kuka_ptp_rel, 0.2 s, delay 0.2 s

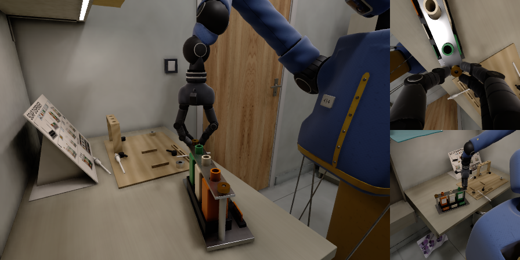R joints 138 17 -129 119 -49 30 -153, 639 -23 166, 1 1 -100, 94 -34 1, 18, tips 0 -21 177, 15 20 178, -15 20 178. Torso joints 558. Base. Camera 752 592 401, -17 -93 -31, -98 18 0

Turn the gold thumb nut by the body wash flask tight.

PTP_REL {A1 -0.80, A2 0.47, A3 1.11, A4 -0.18, A5 -1.36, A6 -0.22, A7 10.24}
GRIP(1.1)
SET_thumb({thumb_x 0.0, thumb_y -0.4, thumb_z -1.6})
SET_index({index_x 0.0, index_y -2.6, index_z -0.6})
SET_middle({middle_x 0.0, middle_y 0.9, middle_z -0.7})
